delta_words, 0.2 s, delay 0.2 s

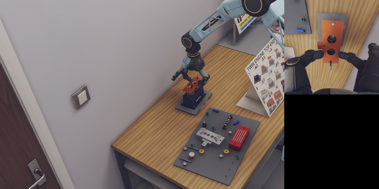R 104 1298 1578, -1 100 0, -82 0 57, 42, tips 0 -35 159, 30 115 165, 0 30 161, -30 115 165. Camera 1424, -9 65 76, 99 14 0

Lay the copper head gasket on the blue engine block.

R down 11 close 15t500504498i500500500m500492497r500500500
